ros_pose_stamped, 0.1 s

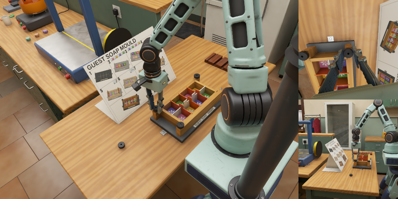R 377 17 93, 0 2 -100, 98 19 1, 29. Base. Camera -111 434 774, 56 -44 -70, -69 -72 -10
pose: {position: {x: 0.3766, y: 0.0174, z: 0.0926}, orientation: {x: -0.635, y: -0.773, z: -0.007, w: 0.004}}
gripper: {position: 0.0285}
base: {forward: 0.0000, left: 0.0000, turn_left: 0.000}

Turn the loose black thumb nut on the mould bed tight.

pose: {position: {x: 0.3761, y: 0.0172, z: 0.0916}, orientation: {x: -0.811, y: -0.585, z: 0.000, w: 0.006}}
gripper: {position: 0.0229}
base: {forward: -0.0002, left: -0.0001, turn_left: 0.000}
